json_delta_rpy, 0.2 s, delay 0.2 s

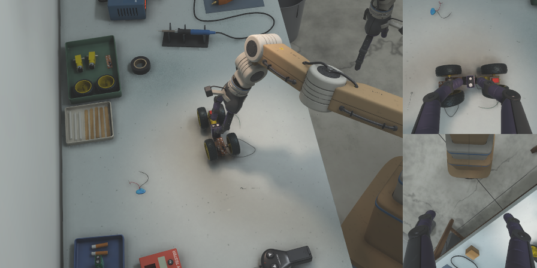R 347 16 183, 0 0 -100, 0 100 0, 126, tips 0 -74 146, 0 74 147. L 592 420 84, 27 31 -91, 76 -65 0, 26, tips 0 22 146, 0 -21 147. Camera -103 1282 1617, 38 -43 -82, -79 -61 -4

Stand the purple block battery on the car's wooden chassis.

{"left": {"position": {"x": -13.6, "y": -4.6, "z": 35.2}, "grip": 0.22}}
